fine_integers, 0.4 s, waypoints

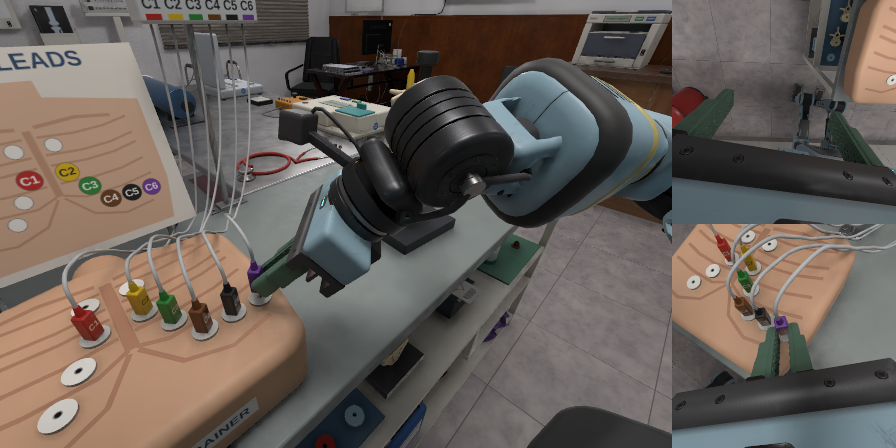R 468 -117 114, 45 55 -70, 78 -63 1, 12. L 410 336 287, 0 0 -100, 0 -100 0, 110. Base. Head -32 33. Camera 231 -48 336, 70 -45 -55, -54 -84 0
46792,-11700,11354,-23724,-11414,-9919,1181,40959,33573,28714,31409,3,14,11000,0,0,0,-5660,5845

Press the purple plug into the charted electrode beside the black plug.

46808,-11678,10906,-23854,-11448,-9640,0,40992,33565,28707,31411,4,9,11000,-8,-14,-1,-5651,5845
